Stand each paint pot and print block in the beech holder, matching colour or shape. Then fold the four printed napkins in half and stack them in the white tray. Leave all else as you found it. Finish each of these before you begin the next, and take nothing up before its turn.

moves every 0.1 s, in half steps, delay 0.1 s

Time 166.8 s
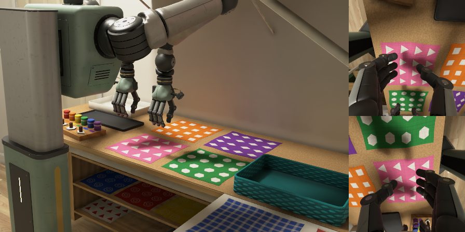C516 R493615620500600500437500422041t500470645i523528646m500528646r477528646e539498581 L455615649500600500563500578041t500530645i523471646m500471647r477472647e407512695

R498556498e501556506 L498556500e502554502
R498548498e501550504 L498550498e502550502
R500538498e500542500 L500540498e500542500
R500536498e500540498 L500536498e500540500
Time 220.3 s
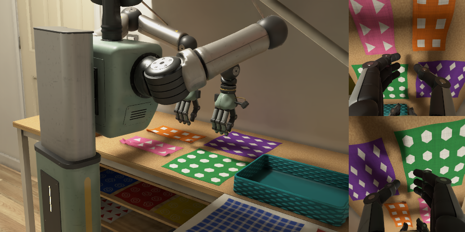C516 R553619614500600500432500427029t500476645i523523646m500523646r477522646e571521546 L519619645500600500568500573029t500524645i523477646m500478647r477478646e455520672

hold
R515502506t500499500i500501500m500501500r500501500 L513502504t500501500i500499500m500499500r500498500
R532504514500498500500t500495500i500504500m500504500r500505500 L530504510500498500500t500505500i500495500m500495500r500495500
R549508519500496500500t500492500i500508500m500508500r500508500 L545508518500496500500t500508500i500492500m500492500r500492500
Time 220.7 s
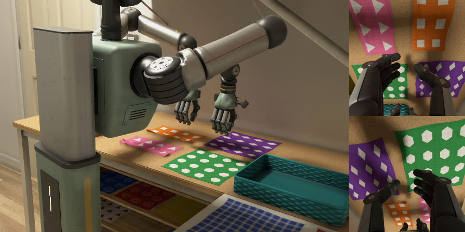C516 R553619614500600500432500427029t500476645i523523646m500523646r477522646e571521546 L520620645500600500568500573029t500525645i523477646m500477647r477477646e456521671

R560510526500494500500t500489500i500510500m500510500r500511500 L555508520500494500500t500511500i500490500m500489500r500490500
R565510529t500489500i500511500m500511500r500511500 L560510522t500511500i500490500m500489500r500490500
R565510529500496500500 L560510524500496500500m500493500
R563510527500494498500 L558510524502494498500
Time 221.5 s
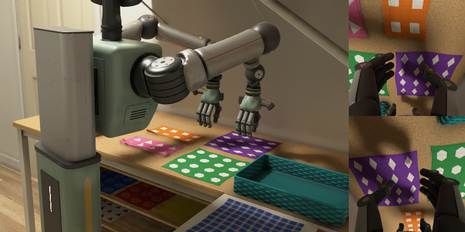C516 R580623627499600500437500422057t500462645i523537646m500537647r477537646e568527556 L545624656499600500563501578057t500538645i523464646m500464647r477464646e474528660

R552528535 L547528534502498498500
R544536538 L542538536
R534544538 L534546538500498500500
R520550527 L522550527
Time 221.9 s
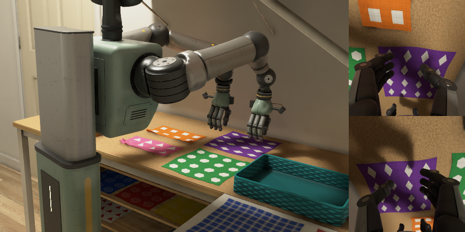C516 R593630635499600500439499421057t500462645i523537646m500537647r477537646e562536569 L556631663500600500561500579057t500539645i523464646m500464647r477463646e484536652

R512550514 L512550514
R505540505 L503540506
R498526498 L498526500
R495512497 L496512499
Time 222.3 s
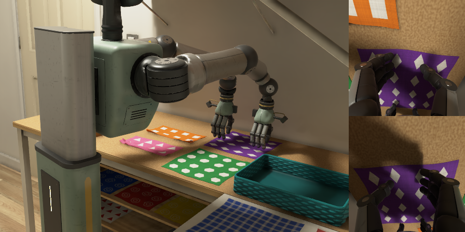C516 R597640640500600500439499421057t500462645i523537646m500537647r477537646e557547577 L560641667499600500561501579057t500539645i523464646m500464647r477463646e490546646

hold
hold
hold
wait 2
R495498495 L494496499
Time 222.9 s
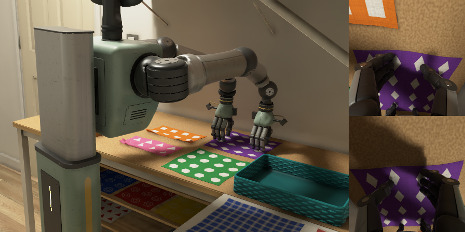C516 R596642640500600500439500421057t500462645i523537646m500537647r477537646e557548577 L560643668500600500561500579057t500539645i523464646m500464647r477463646e490547646

hold
hold
hold
R495500497 L495502497
R497502496 L495504497
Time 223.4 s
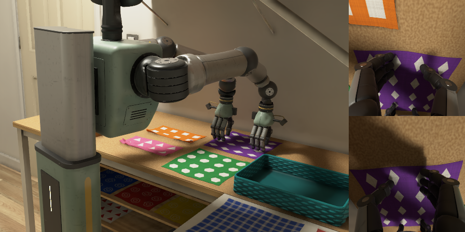C516 R596642640500600500439500421057t500462645i523537646m500537647r477537646e558547576 L560643668500600500561500579057t500539645i523464646m500464647r477463646e490547647

R497504496 L496504499
R495504497 L496504499
L496502499
R497500496 L496500499
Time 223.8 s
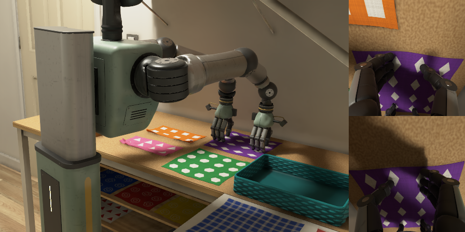C516 R596643640500600500439500421057t500462645i523537646m500537647r477537646e557548576 L560644668499600500561500579057t500539645i523464646m500464647r477463646e490548646

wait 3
Li500499500m500499500
hold
L496502499
Lr500499500
Ri500501501 Lm500499500
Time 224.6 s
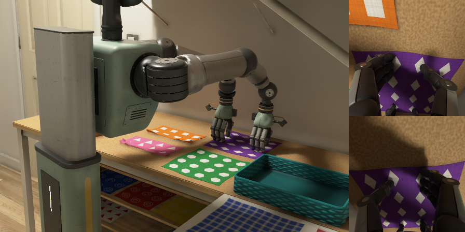C516 R596643640500600500439500421057t500462645i523537646m500537646r477537646e557548577 L560644668500600500561500579057t500539645i523463646m500463647r477463646e490548646

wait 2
Rt500503500i500497500m500497500r500497500 Lt500497500i500503500m500503500r500503500
Rt500507500i500493500m500493500r500493500 Lt500493500i500507500m500507500r500507500
Rt500510500i500490500m500490500r500490500 Lt500490500i500510500m500510500r500510500
Rt500512500i500488500m500488500r500489500 Lt500488500i500512500m500512500r500512500
Rt500512500i500488500m500488500r500488500 Lt500488500i500512500m500512500r500512500
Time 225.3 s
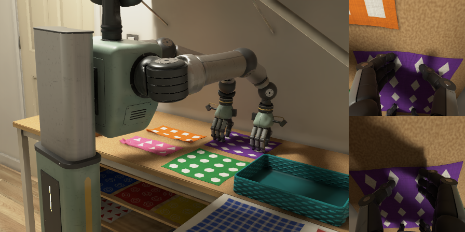C516 R596643639500600500439500421047t500466645i523533647m500531647r477531647e557549577 L560644667499600500561500579049t500535645i523468646m500468647r477468647e490548646

Rt500512500i500487500m500488500r500488500 Lt500488500i500512500m500512500r500512500
Rt500505500i500488499m500495500r500495500 Lt500488500i500505500m500505500r500507500
Rt500505500i500499499m500495500r500495500 Lt500494500i500505500m500505500r500505500
Rt500503499i500498499m500498500r500498500 Lt500494500i500504500m500503500r500505500
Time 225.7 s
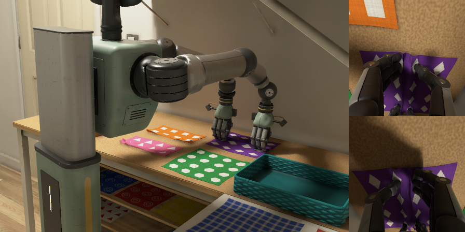C516 R596643639500600500439500421023t500478645i523522647m500518647r477519647e557548577 L560644668500600500561500579026t500524645i523480647m500481647r477479647e490548646

Rt500508498i500496499m500496499r500496499 L495504497t500496499i500502500m500502500r500502500
Rt500512496i500492498m500494498r500494498 Lt500490497i500504499m500504499r500505499
Rt500512496m500494498r500494498 Lt500486495i500506498m500507498r500507498
Rt500509496i500494498m500495498r500494498 Lt500487495i500506498r500507498
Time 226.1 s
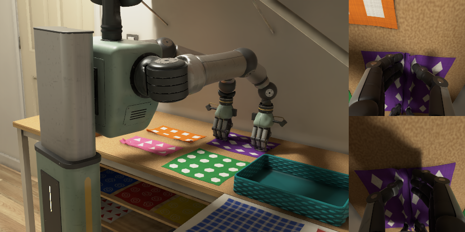C516 R596643639500600500439500421013t500484644i523519646m500515646r477515646e557549577 L560644668500600500561500579018t500520645i523483646m500484646r477483646e490548646

Rt500505498m500496499r500496499 Li500505499m500505499
Rt500501500i500499500m500498500r500499500 Lt500498500m500502500
Rt500497502i500500501m500500501r500501501 Lt500502502i500501501m500500501r500500501
Rt500496503i500501502 Lt500504502i500499500r500499501
Rt500495503i500501501m500501501r500502501 Lt500503502i500499501
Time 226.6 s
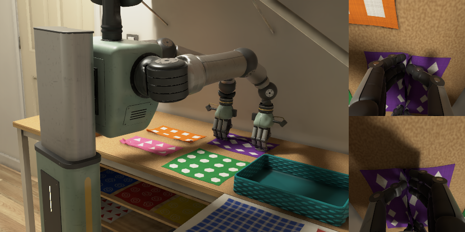C516 R596643639500600500439500421002t500491641i523514645m500511645r477510645e557548577 L560645667500600500561500579003t500509642i523489645m500489645r477489645e490548646

Ri500501501 Lt500503502r500499501
Rr500501501 Lm500499501
Rt500498501 Lt500502501r500499501
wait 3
Lt500502501
Rt500499501
hold
hold
Rt500502499i500499500m500499500r500499500 Lt500499500i500501500m500501500r500501500
Rt500506497i500497499m500497499r500497499 Lt500494498i500503499m500503499r500503499
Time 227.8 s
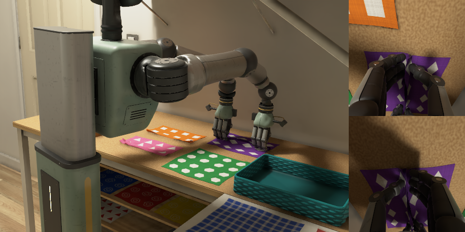C516 R596643639500600500439500421007t500486645i523515646m500511646r477512646e557548577 L560644667500600500561500579006t500513644i523488646m500489646r477488646e490548646

Rt500511495i500494498m500494498r500494498 Lt500490496i500505498m500505498r500505498
Lt500490496i500505498m500506498r500505498
Li500504499r500504499
Rt500506498m500495499
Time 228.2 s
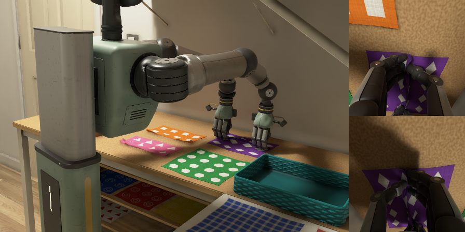C516 R596643639500600500439500421000t500492642i523509644m500510645r477507644e557549577 L560644667499600500561500579001t500508643i523493644m500490646r477492644e490548646

Ri500498500r500498500 Li500502500m500506498
Lt500493497r500503499
Rt500506498m500494499
Rt500507497m500493498r500498499 Li500502499
Ri500498500 Lm500507498
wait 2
R497494496r500498500e495512507 L496494501
R497488496e497508505 L496488501502500498500i500501500
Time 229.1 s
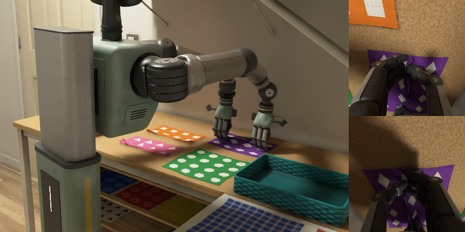C516 R596643639500600500439500421000t500493643i523507645m500510646r477504644e557548577 L560644667499600500561500579001t500508643i523494644m500490646r477493645e490548646

R495480497502500498500m500492498e504500497 L496480499
R495474497t500507497 L495474497502500498500i500501500
R497472496502500500500 L495470497502500498500t500493497
R495474497502500500500t500508497i500499500 L494474499502500498500
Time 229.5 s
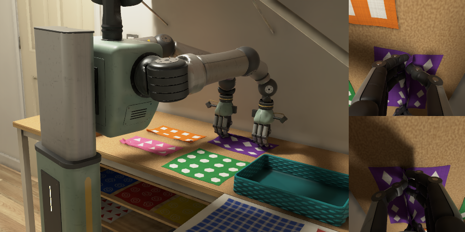C516 R596639640501600501439501421000t500493642i523506645m500510647r477503644e559547575 L560640667501600501561498579001t500508643i523495644m500490646r477494644e489545648

R495476497502500498500r500499500 L496476501
R497480496502500498500m500491497 L496480499502500500500i500501500
R497484496i500499500r500498500 L496482499
R495488497 L496488499r500502500
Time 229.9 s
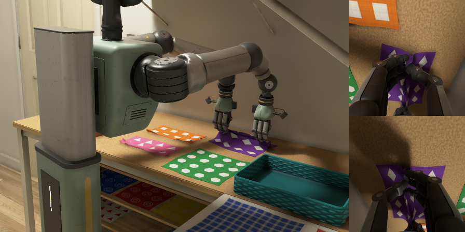C516 R596634639502600502439503421000t500494643i523506645m500511647r477503645e560543573 L560635667502600503561497579001t500508643i523495644m500490646r477494644e487541650

Rt500508496i500499499m500490496r500498499 L496494499
R498496498r500498499 Lt500492497m500508498
hold
Li500501500
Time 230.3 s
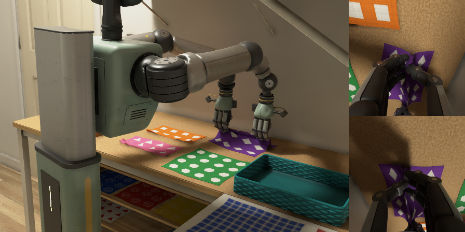C516 R596633640502600502439503421000t500494643i523504644m500511647r477502645e560542573 L560634667502600502561497579000t500508643i523495644m500490647r477495645e487540650

Li500502499m500509497r500502499
Lt500491496
hold
R495504497 L498504498
R495510497 L498510498i500501500
R497516494498500502500 L496516499498500500500
R497518494 L496520499
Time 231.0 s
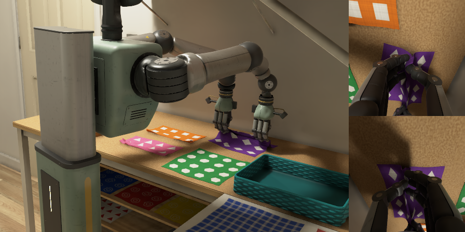C516 R596635639502600502439503421000t500494643i523504644m500511647r477502645e560543573 L560636667502600502561497579000t500507643i523496644m500489647r477495644e487541649

R495518497498500500500 L496520499498500502500r500502500
R495516497498500500500 L496518501498500502500
R495512497 L496514499
R495506497 L496508499498500500500i500502500r500502499
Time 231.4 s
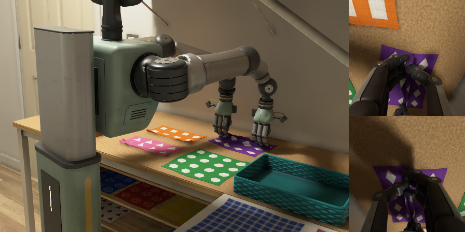C516 R596639639501600501439501421000t500494643i523504644m500511647r477502645e559547575 L560641668500600501561499579000t500507643i523496644m500489647r477495645e489545648

R497502494498500500500
hold
Lm500510497r500502499
hold
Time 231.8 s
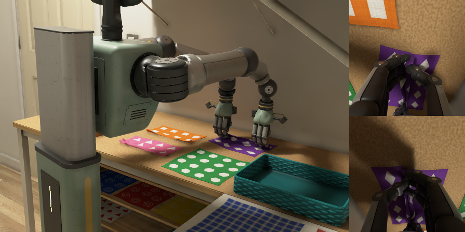C516 R596640639500600500439500421000t500494643i523504644m500511647r477502645e558548576 L560642667500600500561500579000t500508644i523497645m500490647r477496645e489546647

hold
R495498497t500500499i500506502m500497498r500506501
Rt500484502i500518503m500511500r500517502 L496500499
Rt500475502i500521502m500515499r500521502
Rt500475502i500518501m500517500r500523501
Ri500514501m500514500
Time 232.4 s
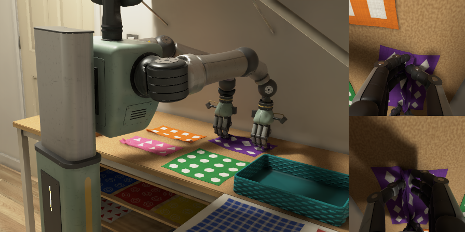C516 R596640639500600500439500421024t500479645i523521646m500521647r477519647e558548576 L560642667500600500561500579000t500508644i523497645m500490647r477496644e489546647

Ri500508500
Rr500504500
hold
Ri500501500
hold
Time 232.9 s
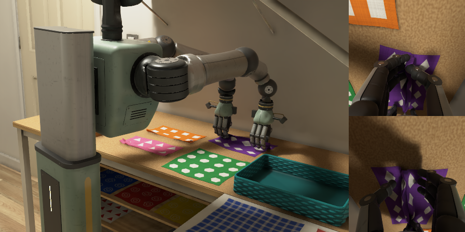C516 R596640639500600500439500421047t500467645i523531646m500531647r477531647e558548576 L560642667500600500561500579000t500508644i523497645m500490647r477496644e489546647

R495498495
R495500495
L496500499
R495500495
hold
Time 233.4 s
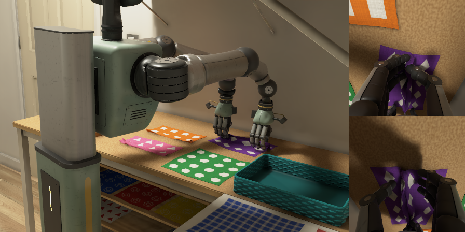C516 R596640639500600500439500421047t500466645i523532646m500531647r477531647e558548576 L560642667500600500561500579000t500508644i523497645m500490647r477496644e489546647

R495498495 L496500499
hold
R495498495 L496500499
R495500495
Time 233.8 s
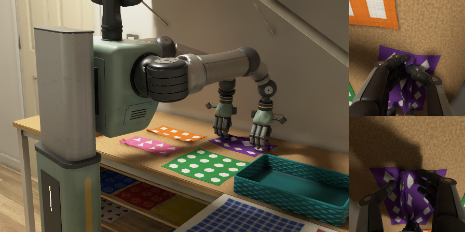C516 R595640638500600500439500421047t500466645i523532646m500531647r477531647e559547575 L560642667500600500561500579000t500508644i523497645m500490647r477496644e489546647

L496500499
R495500497
L496500499
R495498495
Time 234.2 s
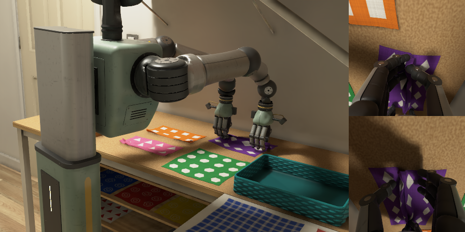C516 R595641638500600500439500421047t500466645i523532646m500531647r477531647e559547574 L560642668500600500561500579000t500508644i523497645m500490647r477496644e489547647

R495498495
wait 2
L496500499
hold
R495500497
R495504497 L496500499
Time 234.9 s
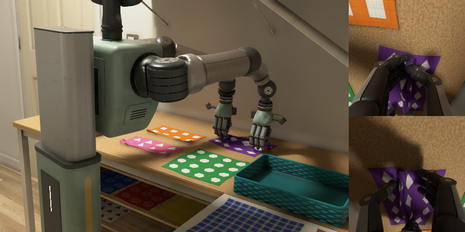C516 R595641638500600500439500421047t500466645i523532646m500531647r477531647e560547574 L560643668500600500561500579000t500508644i523497645m500490647r477497644e489547647

R497506496 L496502499
R498506498 L496504499
R498506498 L498504498
R497506496 Lt500491496r500502500
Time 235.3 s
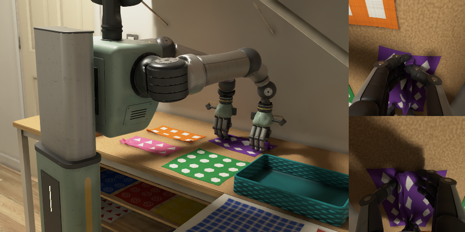C516 R595642638500600500439500421047t500466645i523532646m500531647r477531647e560548574 L560643668500600500561500579000t500507643i523497645m500489648r477497644e489547647

R497504496 L496502499
hold
R496500499
Lm500511496
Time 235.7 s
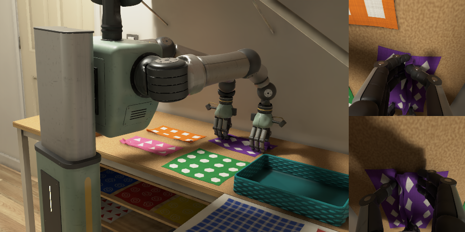C516 R595643638500600500439500421047t500466645i523532646m500531647r477531647e560549574 L560643668500600500561500579000t500507643i523497645m500489648r477497645e489547647

Li500502499
hold
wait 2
R498500498t500497500i500503500m500504500r500503500
R498500500t500493500i500506500m500508500r500508500
